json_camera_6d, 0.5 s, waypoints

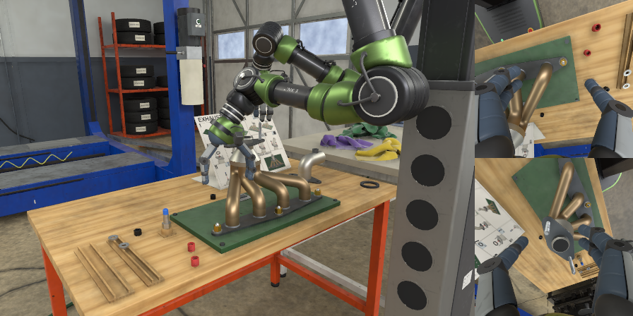R 75 -140 1123, 2 97 24, 25 23 -94, 79, tips 0 -50 146, 12 45 148, -12 47 148. L -25 46 903, 2 97 26, -95 10 -30, 100, tips 0 59 146, 12 -58 146, -12 -58 147. Base. Camera 453, -1 -97 -25
{"right": {"position": [0.075, -0.140, 1.123], "rotation": [0.969, -0.080, 0.233, 0.245, 0.226, -0.943], "gripper": 0.079, "thumb": [0.000, -0.050, 0.146], "index": [0.012, 0.045, 0.148], "middle": [-0.012, 0.047, 0.148]}, "left": {"position": [-0.025, 0.046, 0.903], "rotation": [0.313, 0.238, -0.919, -0.950, 0.099, -0.298], "gripper": 0.100, "thumb": [0.000, 0.059, 0.146], "index": [0.012, -0.058, 0.146], "middle": [-0.012, -0.058, 0.147]}, "base": [0.000, 0.000, 0.000]}

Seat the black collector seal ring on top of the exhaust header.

{"right": {"position": [0.238, -0.092, 1.210], "rotation": [0.916, 0.090, -0.391, -0.402, 0.212, -0.891], "gripper": 0.085, "thumb": [0.000, -0.052, 0.146], "index": [0.012, 0.051, 0.147], "middle": [-0.012, 0.051, 0.147]}, "left": {"position": [-0.024, 0.046, 0.903], "rotation": [0.313, 0.238, -0.919, -0.950, 0.097, -0.298], "gripper": 0.100, "thumb": [0.000, 0.060, 0.145], "index": [0.012, -0.058, 0.146], "middle": [-0.012, -0.058, 0.147]}, "base": [0.000, 0.000, 0.000]}
